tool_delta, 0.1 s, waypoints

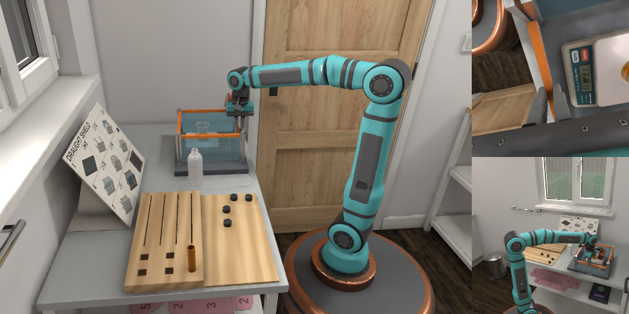R 30 667 1380, 0 100 0, -99 0 -11, 11. Base. Camera 1572, 1 50 87, 100 -2 0

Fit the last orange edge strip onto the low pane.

R500500529500500500489 B500500500
